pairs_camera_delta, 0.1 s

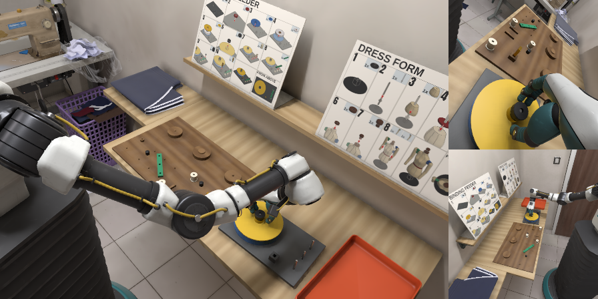R 112 195 1076, -7 74 67, -68 -52 51, 41, tips 15 19 124, 24 74 125, 6 75 125, -10 40 66, -21 39 59. Base. Camera 919, 8 -75 -66

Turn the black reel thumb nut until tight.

position x=-1 y=+0 z=+1 rotation rx=+0.3 ry=-9.7 rz=-8.7 grip=-9 thumb thumb_x=+0 thumb_y=+5 thumb_z=+0 index index_x=+0 index_y=-5 index_z=+0 middle middle_x=+0 middle_y=-5 middle_z=+0 ring ring_x=+0 ring_y=+0 ring_z=-1 little little_x=+0 little_y=+0 little_z=+0 | base forward=+0 left=+0 turn_left=+0.0
